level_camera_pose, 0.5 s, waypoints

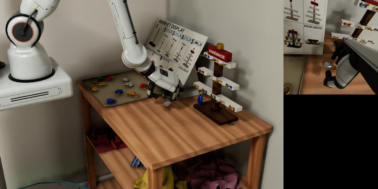R 91 683 1447, -3 94 34, 100 1 5, 29, tips 22 30 159, 23 100 156, 9 62 105, -14 57 94, -30 55 84. Camera 726, -1 42 91, 100 1 0
R523671612497594534600501505029t500500500i500500500m500500500r500500500l500500500

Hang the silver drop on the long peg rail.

R527673614499596528599498510024t501504496i500499500r500501499
